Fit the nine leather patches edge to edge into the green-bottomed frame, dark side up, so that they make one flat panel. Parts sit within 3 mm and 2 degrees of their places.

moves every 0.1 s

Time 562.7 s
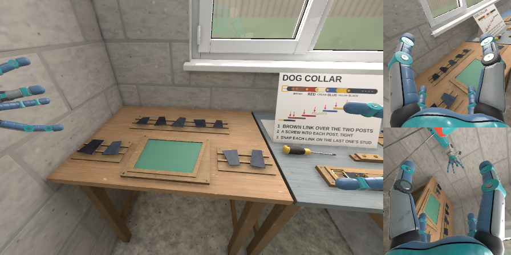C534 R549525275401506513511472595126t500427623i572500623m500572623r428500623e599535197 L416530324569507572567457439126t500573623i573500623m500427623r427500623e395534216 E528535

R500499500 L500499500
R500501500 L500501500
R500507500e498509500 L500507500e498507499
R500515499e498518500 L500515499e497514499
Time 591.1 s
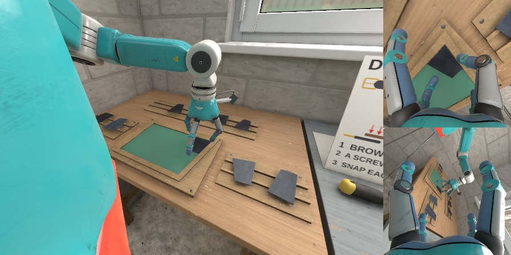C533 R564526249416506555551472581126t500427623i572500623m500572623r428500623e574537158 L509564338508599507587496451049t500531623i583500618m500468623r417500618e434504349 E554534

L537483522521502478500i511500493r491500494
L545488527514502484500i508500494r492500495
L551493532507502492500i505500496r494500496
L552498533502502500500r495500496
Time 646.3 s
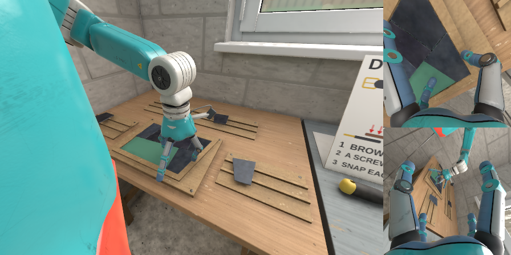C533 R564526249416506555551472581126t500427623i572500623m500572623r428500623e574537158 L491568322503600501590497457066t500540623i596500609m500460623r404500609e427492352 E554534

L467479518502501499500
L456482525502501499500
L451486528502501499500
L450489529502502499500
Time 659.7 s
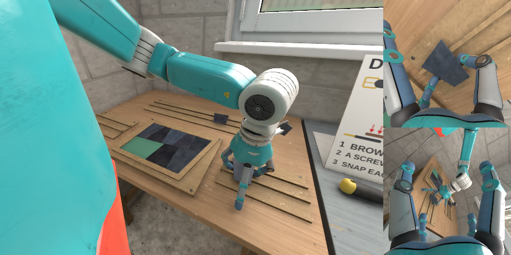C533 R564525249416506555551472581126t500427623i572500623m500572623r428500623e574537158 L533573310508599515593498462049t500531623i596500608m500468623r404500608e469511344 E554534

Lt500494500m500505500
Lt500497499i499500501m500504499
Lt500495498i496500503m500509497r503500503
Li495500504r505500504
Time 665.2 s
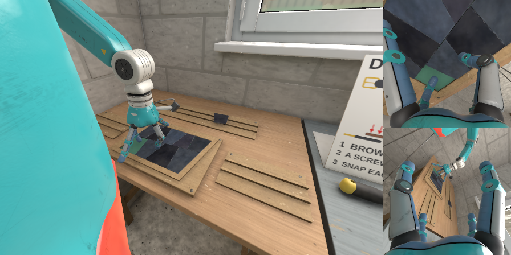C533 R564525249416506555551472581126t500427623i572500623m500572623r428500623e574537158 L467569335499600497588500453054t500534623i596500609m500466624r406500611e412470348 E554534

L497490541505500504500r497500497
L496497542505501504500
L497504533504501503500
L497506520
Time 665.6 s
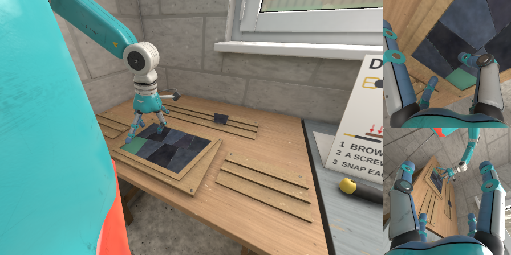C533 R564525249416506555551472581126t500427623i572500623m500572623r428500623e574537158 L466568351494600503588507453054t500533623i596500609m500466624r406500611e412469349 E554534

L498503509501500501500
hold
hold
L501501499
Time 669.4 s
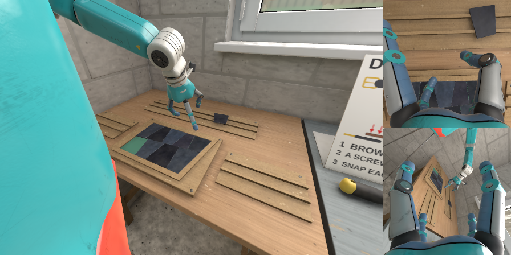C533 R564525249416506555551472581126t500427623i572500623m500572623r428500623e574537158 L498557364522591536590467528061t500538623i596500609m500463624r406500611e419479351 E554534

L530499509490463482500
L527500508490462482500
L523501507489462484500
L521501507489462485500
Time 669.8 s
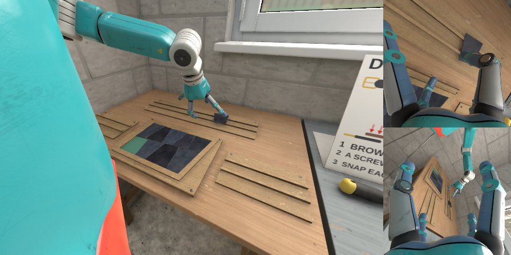C533 R564525249416506555551472581126t500427623i572500623m500572623r428500623e574537158 L510558367524591534550458576061t500538623i596500609m500463624r406500611e425491351 E554534

L519501506488462486500
L517501505488462488500
L515501505488461489500e518519497
L515501504488461490500e519517497
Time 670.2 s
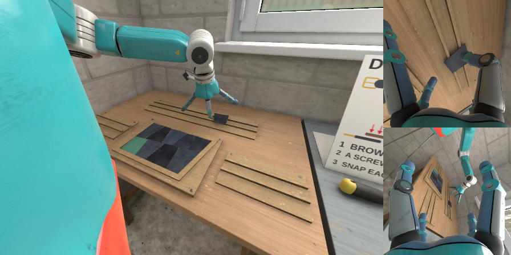C533 R564525249416506555551472581126t500427623i572500623m500572623r428500623e574537158 L517559370521593530493471595061t500538623i596500609m500463624r406500611e433501350 E554534

L513501504488461491500
L512502504489460492500
L512502504490460493500
L512502503490460493500
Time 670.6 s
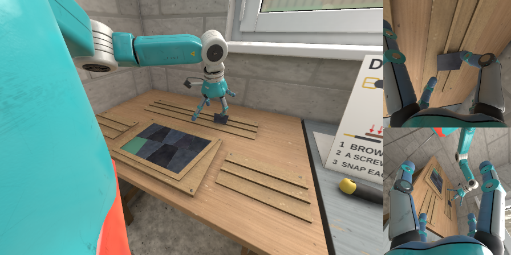C533 R564525249416506555551472581126t500427623i572500623m500572623r428500623e574537158 L522560372515596524438490578061t500538623i596500609m500463624r406500611e441508348 E554534

L512503504491460495500
L512504505491461497500
L512507505493469498500
L511510505495478500500
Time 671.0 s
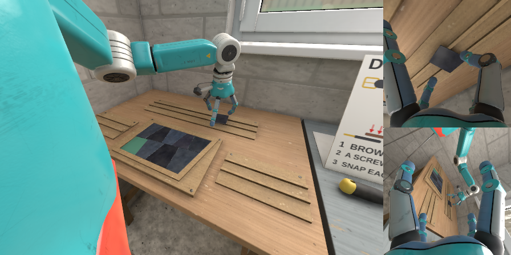C533 R564525249416506555551472581126t500427623i572500623m500572623r428500623e574537158 L527564374508598518407501538061t500538623i596500609m500463624r406500611e452514345 E554534

L506507503497489501500
L502502500499496500500
hold
hold
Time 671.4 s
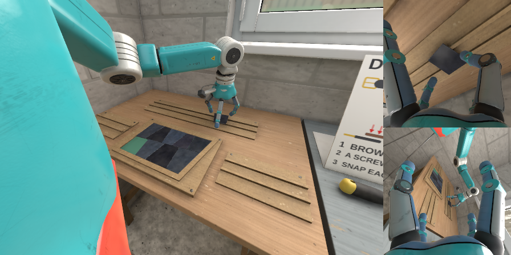C533 R564525249416506555551472581126t500427623i572500623m500572623r428500623e574537158 L528565374507598517405501531061t500538623i596500609m500463624r406500611e456515344 E554534

L501507502
L502516504
L501517503
L500513502
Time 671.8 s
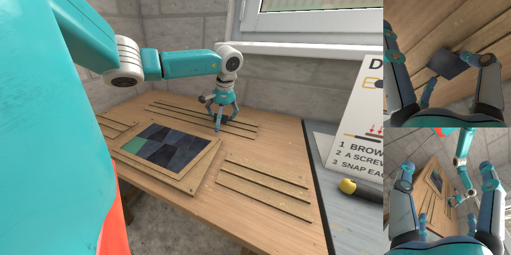C534 R564525249416506555551472581126t500427623i572500623m500572623r428500623e574537158 L529571375507598517405501531061t500538623i596500609m500463624r406500611e457516343 E554534

L500508501
L500504501
hold
hold
hold
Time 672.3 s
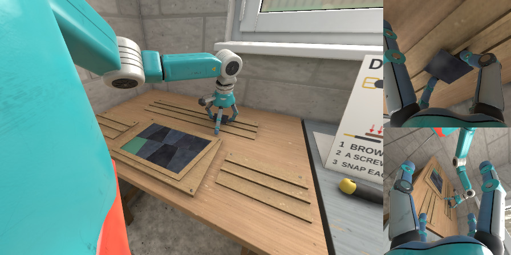C533 R564525249416506555551472581126t500427623i572500623m500572623r428500623e574537158 L529573376507598517405501531061t500538623i596500609m500463624r406500611e458517343 E554534

L500499499t500495500m500506500r498500498
hold
Lt500495500
L499499500t500495500m500506500
Lt500498500m500504499
Lt500495498i498500502m500510497r499500499
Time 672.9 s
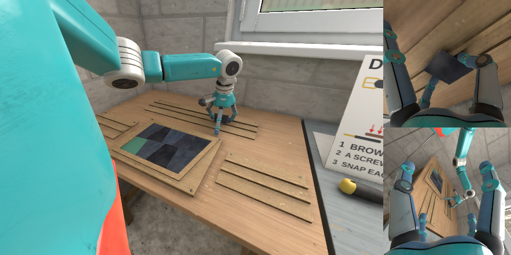C533 R564525249416506555551472581126t500427623i572500623m500572623r428500623e574537158 L529574376507598517405501531052t500533624i596500609m500467624r407500611e458517343 E554534

Li495500504r502500501
Lt500493498i494500505m500510497r503500503
L499497499i495500504r503500502
L494488497500501500500i495500504m500509498r502500501
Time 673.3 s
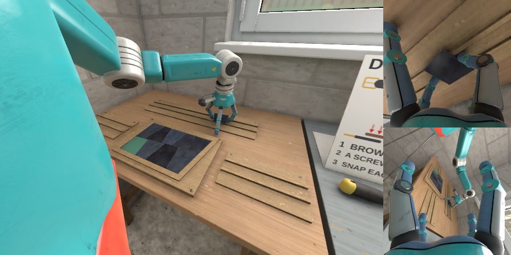C533 R564525249416506555551472581126t500427623i572500623m500572623r428500623e574537158 L529573376507598517405501531050t500533623i591500613m500469623r411500614e457517343 E554534

L487479493499502500500i495500503
L473476486499507501500i497500502r504500503
L461477479499514503500r505500503
L453481475499522504500i497500502
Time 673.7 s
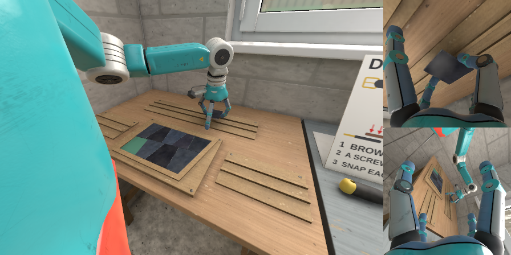C534 R564526249416506555551472581126t500427623i572500623m500572623r428500623e574537158 L519565370507599515409500542050t500532623i587500616m500468623r414500617e445514345 E554534

L451486475499528505500
L452491475500532505500r502500501
L454494476500535505500
L456495477499537505500
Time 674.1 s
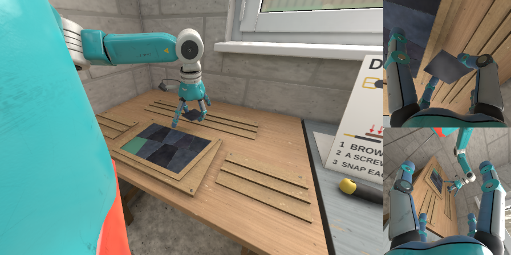C533 R564525249416506555551472581126t500427623i572500623m500572623r428500623e574537158 L499560360506599513437494578050t500532623i584500618m500468623r418500618e423505345 E554534

L458497479499538506500
L462499481500539505500
L466499483500541505500
L469500484500542505500
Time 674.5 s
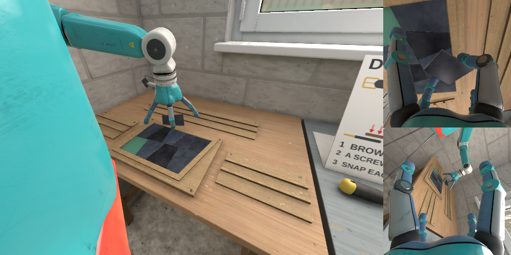C533 R564525249416506555551472581126t500427623i572500623m500572623r428500623e574537158 L482560351506599510491490599050t500532623i584500618m500468623r418500619e408491344 E554534

L472501486501542505500
L475501488501542504500
L478501489500543504500
L480502490501543505500
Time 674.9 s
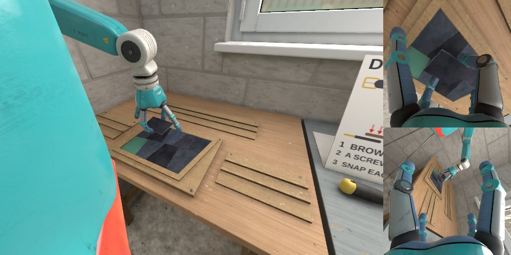C533 R564525249416506555551472581126t500427623i572500623m500572623r428500623e574537158 L471561346506599509552490585050t500532623i584500618m500468623r418500619e403477343 E554534

L482502491501543504500
L483502492501543504500
L484502493501543504500
L485503493501543504500
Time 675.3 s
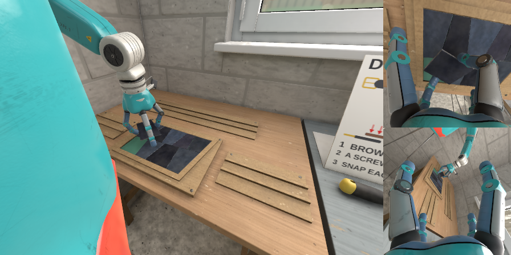C533 R564525249416506555551472581126t500427623i572500623m500572623r428500623e574537158 L464562342505600508593493537050t500532623i584500618m500468623r418500619e402467342 E554534

L485503493501542503500
L485504492501543503500
L485506493501541503500
L486511493500531503500
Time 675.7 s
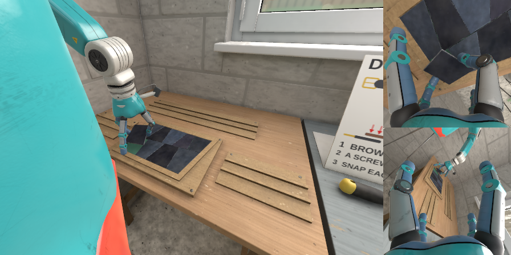C533 R564525249416506555551472581126t500427623i572500623m500572623r428500623e574537158 L458565339505600507597496476050t500532623i584500618m500468623r418500619e403462342 E554534

L488513495500519502500
L493509497500509501500
hold
hold
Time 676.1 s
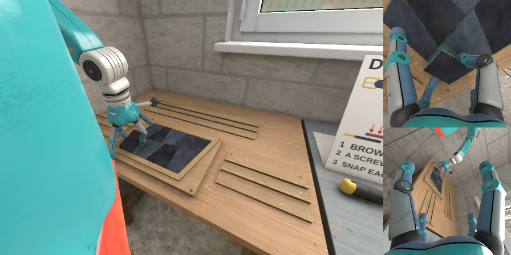C533 R564525249416506555551472581126t500427623i572500623m500572623r428500623e574537158 L455569338505600506591498459050t500532623i584500618m500468623r418500619e401464341 E554534

hold
hold
L500501500501499499500
L501504500502499498500
L500504499
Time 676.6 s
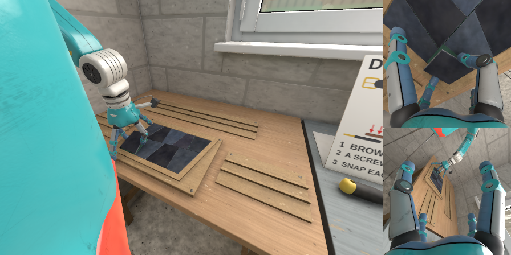C533 R564525249416506555551472581126t500427623i572500623m500572623r428500623e574537158 L455570338506600508591497460050t500532623i584500618m500468623r418500619e401465341 E554534

L499502499
L499500499
hold
L500499499
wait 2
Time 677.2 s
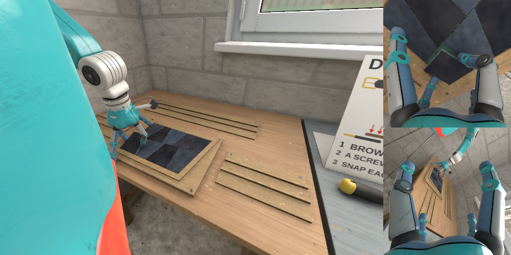C533 R564525249416506555551472581126t500427623i572500623m500572623r428500623e574537158 L455571337506600508591498460050t500532623i584500618m500468623r418500619e400466341 E554534

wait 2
Lt500497499m500505499
Lt500501500m500501500
Lt500502500m500499500
Lt500503500m500497500
Lt500503500m500496500
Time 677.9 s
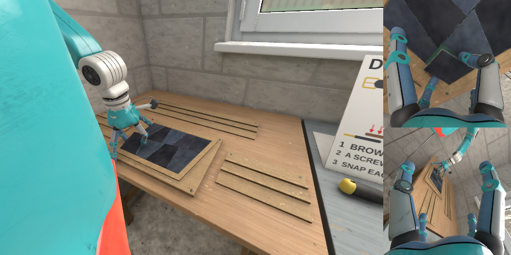C533 R564525249416506555551472581126t500427623i572500623m500572623r428500623e574537158 L455571337506599508591498460055t500535623i584500618m500467624r418500619e400466341 E554534

hold
Lt500501500i506500496m500497500r493500496
Li509500493r490500493
Li509500493r489500492
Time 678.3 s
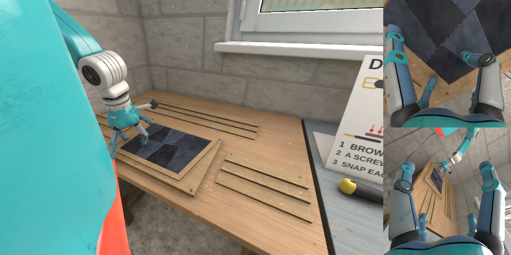C533 R564525249416506555551472581126t500427623i572500623m500572623r428500623e574537158 L455571337506599508591498460060t500537623i589500614m500463624r411500615e400466341 E554534

Li508500494r492500494
Lr494500496
Li503500497
Li501500499r499500499
L501493500t500508500m500492499r499500499
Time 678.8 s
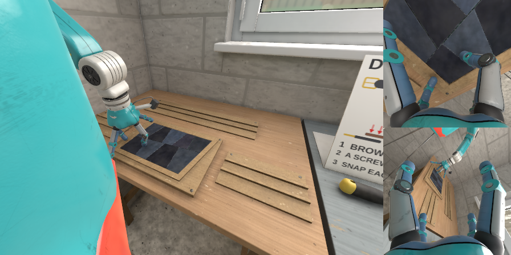C533 R564525249416506555551472581126t500427623i572500623m500572623r428500623e574537158 L455571337506600508591498460060t500537623i595500609m500463624r405500610e400466341 E554534

L503483501501500500500t500516500m500484499r498500498
L509471504502497499500t500523500m500476500
L518463509503491497500t500524500m500476500
L526460513504486495500t500516500
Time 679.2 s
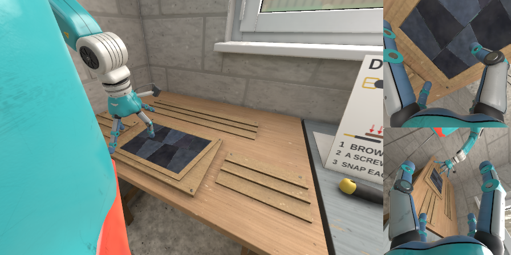C533 R564525249416506555551472581126t500427623i572500623m500572623r428500623e574537158 L459560339507599511594497465104t500559624i596500609m500441624r405500610e405456342 E554534

L531460515504481494500
L535461516504478494500
L537463518504478493500
L538466518504478492500
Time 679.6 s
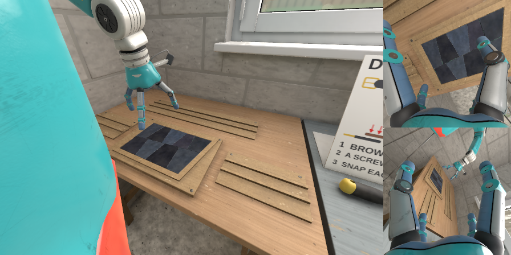C533 R564525249416506555551472581126t500427623i572500623m500572623r428500623e574537158 L474544346512597519599490494120t500567624i596500609m500434623r405500610e408451343 E554534

L539468519504478491500
L538471517504478490500e507541512
L535474516503479491500e513537513
Re500499500 L529478513503483492500e517529512
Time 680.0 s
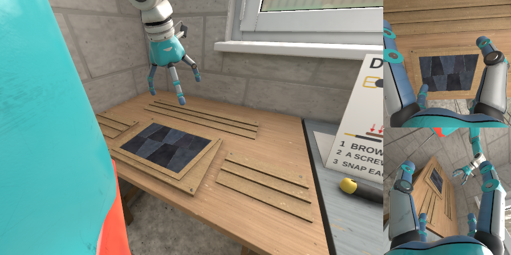C533 R564525249416506555551472581126t500427623i572500623m500572623r428500623e575537158 L490531354516594528594476525120t500567623i596500609m500434623r405500610e410466347 E554534

L523483511502488494500
L514489507502494496500
hold
hold
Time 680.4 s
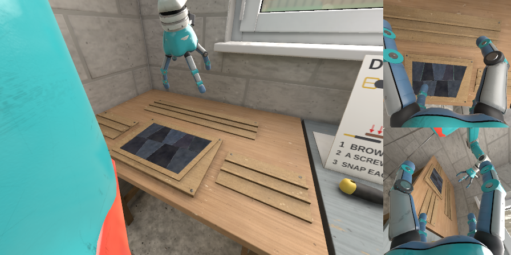C533 R564526249416506555551472581126t500427623i572500623m500572623r428500623e574537158 L497527358519593533589470535120t500567623i596500609m500434623r405500610e415473350 E554534

L499499499500500500500
hold
L500499500
hold
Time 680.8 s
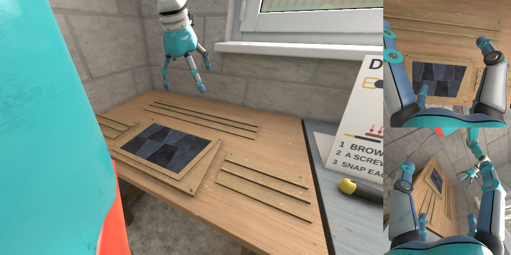C533 R564525249416506555551472581126t500427623i572500623m500572623r428500623e574537158 L497527358519593533589470535120t500567623i596500609m500434623r405500610e415473350 E554534

hold
hold
hold
hold
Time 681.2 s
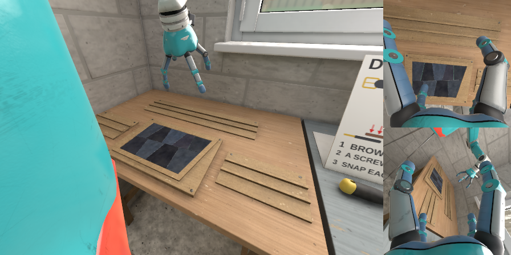C533 R564525249416506555551472581126t500427623i572500623m500572623r428500623e574537158 L497527358519593533589470535120t500567623i596500609m500434623r405500610e415473350 E554534

done
